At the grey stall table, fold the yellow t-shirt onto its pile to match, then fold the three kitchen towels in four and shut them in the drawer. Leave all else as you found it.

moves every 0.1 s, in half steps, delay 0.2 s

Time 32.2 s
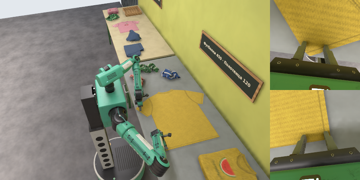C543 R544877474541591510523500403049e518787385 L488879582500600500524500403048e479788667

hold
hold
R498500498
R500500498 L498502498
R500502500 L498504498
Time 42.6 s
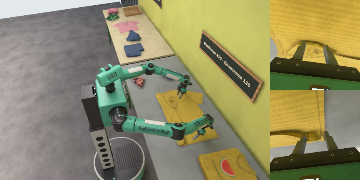C543 R601863487456589489524499403050e553783442 L591864608477597494523500403050e515784628

R522452506507500480500 L535452510504500478500
R512468503503500488500 L524468506503500486500
R504484504502500494500 L510484505
hold
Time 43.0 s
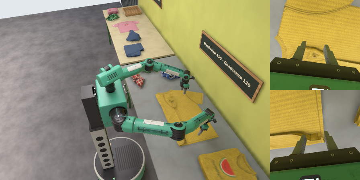C543 R608852489474596493524500403050e551774436 L601852610497600499523500403050e513776631

hold
hold
hold
hold
hold
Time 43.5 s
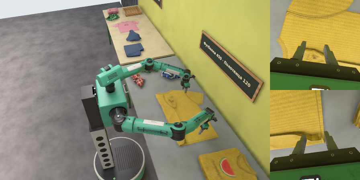C543 R609850489477597494524500403050e551773436 L603850611500600500523500403050e513775631

L496498500
R498498500
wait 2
R480502495 L474500494498500502497
R459506491500500500497 L447504490498500506492
R439508486e487494461 L421508485497500512500e475494542
R425508485500500502500e485492457 L404510480495500516495e473492542
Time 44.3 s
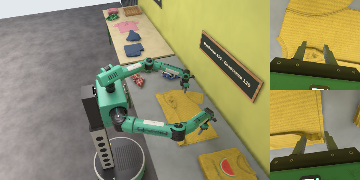C543 R607851489477597494524500403050e551773435 L600850610498600499523500403042e513774633

R419514483e483496455 L396514479495500516500e471494544
R421520483500500502496 L396518479495500516496e471500540
R427530483500500502500 L400526481495500518500
R433542485 L405538482495500518500
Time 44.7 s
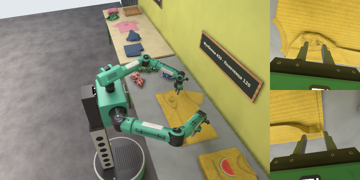C543 R592853486476597494524500403043e547771424 L581853606488599497523500403033e506772643

R443556488 L415556484497498514500
R453560489500500502497 L429568487497498510497e487530515
R467550492 L449560489499500508500
R480534493 L468540494
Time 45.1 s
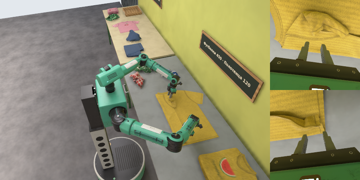C543 R580863483475597494524500403040e544774416 L563862603478597495524500403030e500775651

R488518497 L484518497
hold
L498498498498500500500
hold
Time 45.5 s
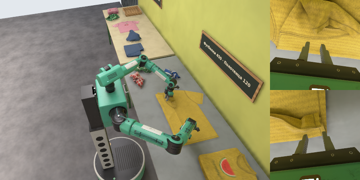C543 R576870482475597494524500403040e543778415 L557870602475597494523500403030e498778652

hold
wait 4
L500500500
hold
L498498500
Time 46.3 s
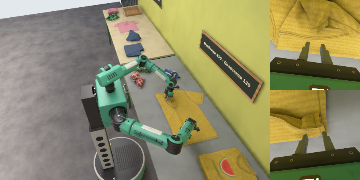C543 R576870482475597494524500403040e543778415 L557870602475597494523500403030e498778652

hold
R498506498 L500506500
R500522496500502500500 L502524496
R504530496e509512517 L508532495
R508524499e509508519 L516524499
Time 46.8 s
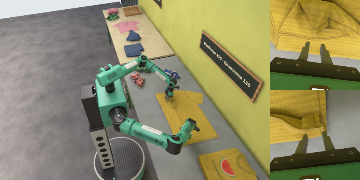C543 R576871482475597494524500403040e543778415 L557871602475597494523500403030e499779652

R516510505e509510519 L526512504502500500500
R520502507 L537504508502500496500
R524500506 L543500511502500494500
R527496508 L547496513502500494500
